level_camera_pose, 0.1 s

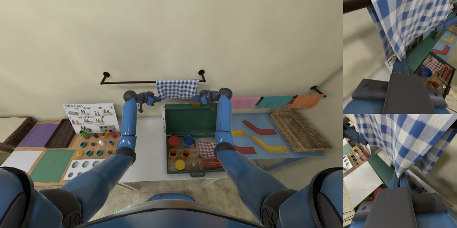R 153 570 592, -68 57 45, 55 0 84, 8. L -85 573 586, 65 57 50, 61 0 -79, 2. Base. Head 0 50. Camera 982, 0 78 62, 100 0 0
R538642398432557545555500584008 L479643397565557550561500421002 B500500500 E500500

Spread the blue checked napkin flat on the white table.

R539639392431556546556500583004 L478640390565556551562500421000 E499500
